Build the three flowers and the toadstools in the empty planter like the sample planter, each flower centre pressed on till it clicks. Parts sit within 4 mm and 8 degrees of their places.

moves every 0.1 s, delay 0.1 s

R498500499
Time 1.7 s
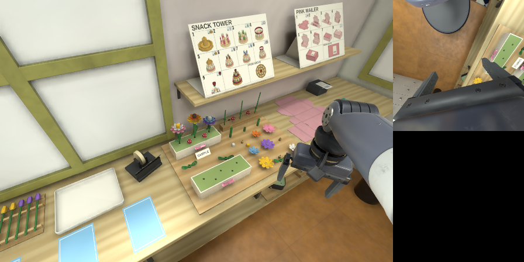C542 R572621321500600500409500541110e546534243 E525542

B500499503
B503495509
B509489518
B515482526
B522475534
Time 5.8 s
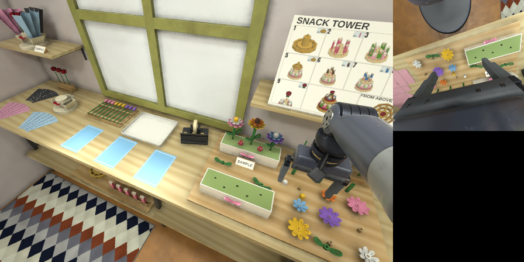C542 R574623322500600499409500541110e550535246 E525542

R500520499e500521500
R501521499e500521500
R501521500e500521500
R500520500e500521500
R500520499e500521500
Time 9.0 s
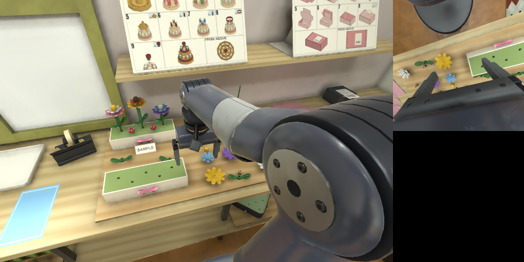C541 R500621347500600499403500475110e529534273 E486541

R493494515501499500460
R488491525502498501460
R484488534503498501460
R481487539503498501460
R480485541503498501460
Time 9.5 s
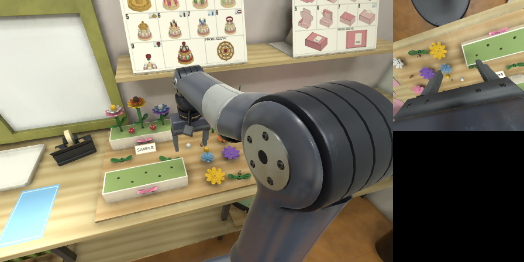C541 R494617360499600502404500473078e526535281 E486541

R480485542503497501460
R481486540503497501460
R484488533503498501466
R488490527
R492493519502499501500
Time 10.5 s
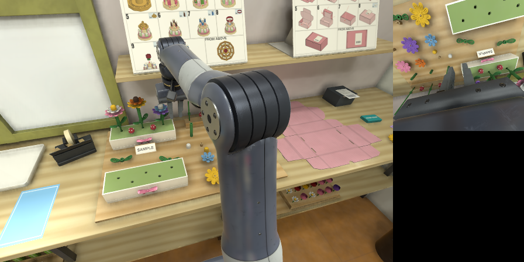C542 R481608386497600508405500468022e516542303 E486541

R501499500
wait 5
R501499499
R501499498
hold
hold
hold
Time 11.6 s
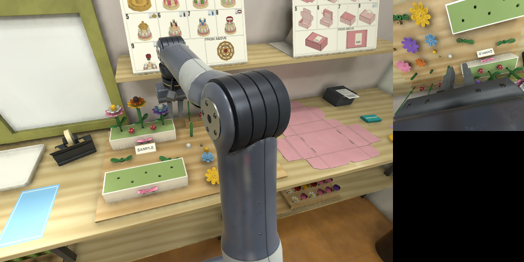C542 R481607386497600508405500468022e516542303 E486541

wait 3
R502502505503498501500
R504506512506497502500
R507510520510495504500
R508513526512493506500
R509515529514492507500
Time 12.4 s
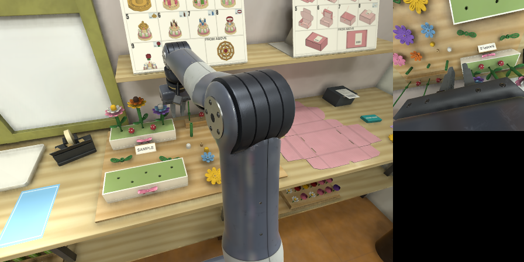C542 R482610391493598516407500464022e517542303 E486541

R510515530515492507500
R510515530516492507500
R509515531515492507500
R508515531515492508500
R508515530514492509500
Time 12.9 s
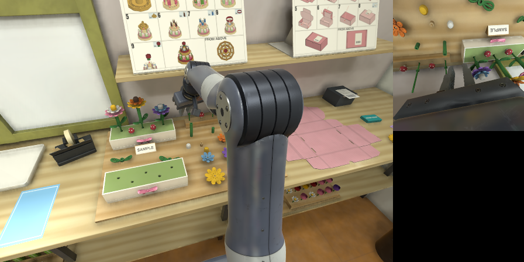C542 R487619409474587541415499448022e521542306 E486541

R509514529514493509500
R509514529513493510500
R508514528513492510500
R508513528513492510500
R507511524512493508500
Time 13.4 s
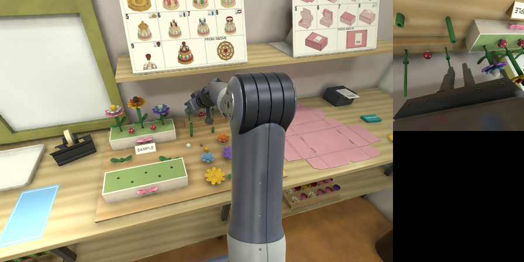C542 R491628425453569555423498436022e526548316 E486541

R507509521510494507500
R505505515508496506500
R503503509506497504500
R501501505504498502500
R501501503502499501500
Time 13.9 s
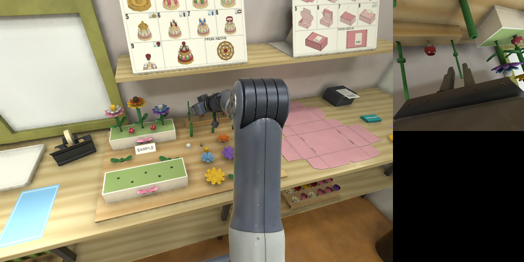C542 R494632434441555559429500430022e530555326 E486541

R501500501
hold
hold
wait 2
R494505504500500501497
R489511509
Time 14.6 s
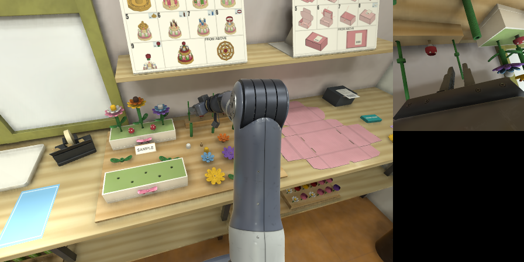C542 R494633435441554560429500430021e530556328 E486541

R487513512
R488509511
R493505506
hold
R501499499
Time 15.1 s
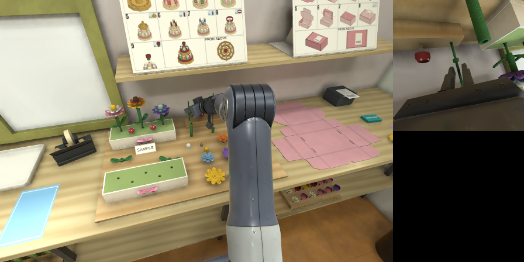C542 R488638440440554560429500429019e527561333 E486541

R501499499500500500481
hold
hold
R500499499
hold
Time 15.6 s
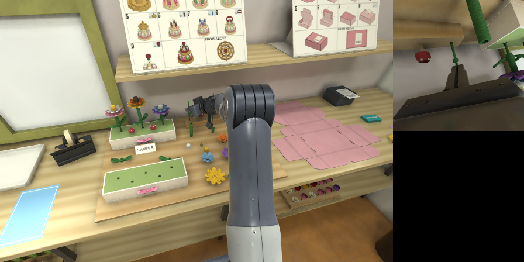C542 R488638440440554560429500429005e527561333 E486541

hold
R500490499
R501480499
R501474498
R502475495
R504479486
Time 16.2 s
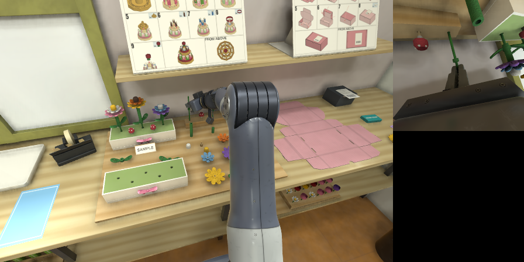C542 R488630440440554560429500429005e528559331 E486541

R506483475500499500500
R506477467500496501500
R505469462500494501500
R503466458501492500500
R502469455501490500500
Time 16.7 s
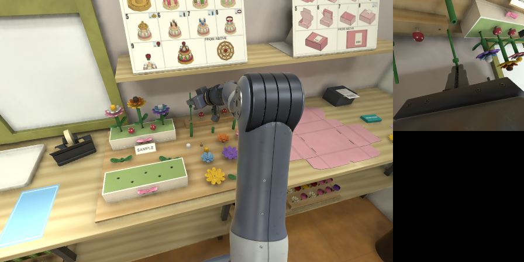C542 R491617425437553556433500425005e530548318 E486541

R502480451500489501500
R501491447500488501500
R501498444500488500500
R501500444500489500500
R502500445500489501500
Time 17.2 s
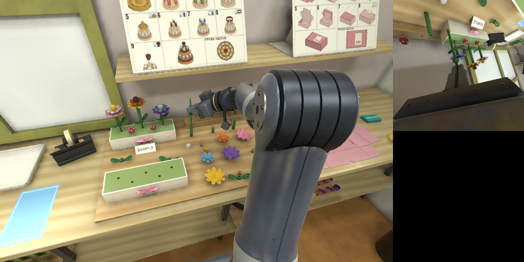C542 R492610397426552543450500414005e532539299 E486541

R502501445500489501500
R502503447500489500500
R501505451500489500500
R501509456500490501500
R502511464500493501500
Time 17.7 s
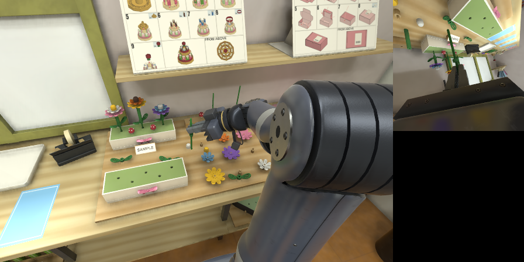C541 R493611370419551529467500406005e532535283 E486541

R501510473500495500500
R501508482500497500500
R501506489500498500500
R500504493500498500500
R500502496
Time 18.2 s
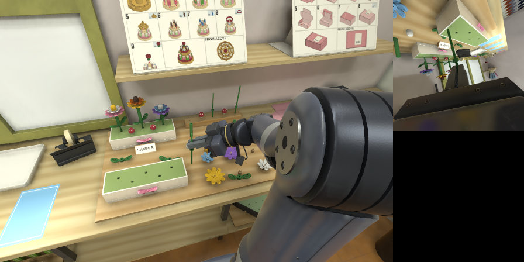C541 R494615358417550523473500404005e532534278 E486541

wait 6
R500500500
hold
hold
hold
hold
hold
R493500501
R483500502
